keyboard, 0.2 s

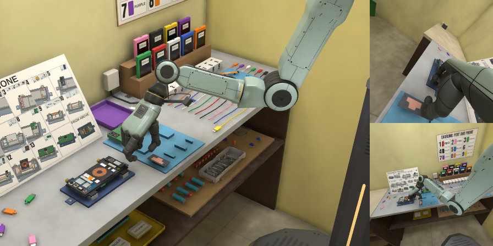R -119 822 1145, -2 100 -1, -67 -2 -75, 31, tips 21 21 131, 21 91 133, 8 52 89, -13 48 80. Camera 874, 1 52 85, 100 -1 0

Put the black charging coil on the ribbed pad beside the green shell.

> a44 r1 s16
